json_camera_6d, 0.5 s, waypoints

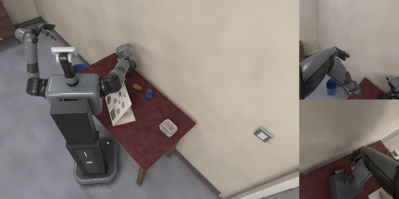R -183 -306 1929, -18 54 82, 94 35 -2, 8, tips 17 28 107, 25 61 109, 6 44 68, -13 41 60. L -694 -485 1449, 65 13 75, 27 88 -39, 96, tips 17 13 122, 29 -106 123, 6 -107 125, -18 -107 121. Base. Camera 1476, 10 -57 -81
{"right": {"position": [-0.183, -0.306, 1.929], "rotation": [0.296, -0.766, 0.571, 0.938, 0.345, -0.023], "gripper": 0.008, "thumb": [0.017, 0.028, 0.107], "index": [0.025, 0.061, 0.109], "middle": [0.006, 0.044, 0.068], "ring": [-0.013, 0.041, 0.060]}, "left": {"position": [-0.694, -0.485, 1.449], "rotation": [0.706, -0.459, -0.539, 0.273, 0.879, -0.391], "gripper": 0.096, "thumb": [0.017, 0.013, 0.122], "index": [0.029, -0.106, 0.123], "middle": [0.006, -0.107, 0.125], "ring": [-0.018, -0.107, 0.121]}, "base": [0.000, 0.000, 0.000]}

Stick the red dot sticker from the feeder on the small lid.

{"right": {"position": [-0.175, -0.272, 1.884], "rotation": [0.406, -0.695, 0.593, 0.886, 0.458, -0.071], "gripper": 0.005, "thumb": [0.018, 0.030, 0.106], "index": [0.025, 0.058, 0.108], "middle": [0.006, 0.044, 0.067], "ring": [-0.013, 0.042, 0.060]}, "left": {"position": [-0.694, -0.485, 1.448], "rotation": [0.706, -0.458, -0.539, 0.273, 0.879, -0.390], "gripper": 0.096, "thumb": [0.017, 0.013, 0.122], "index": [0.029, -0.106, 0.124], "middle": [0.006, -0.107, 0.125], "ring": [-0.018, -0.107, 0.121]}, "base": [0.000, 0.000, 0.001]}
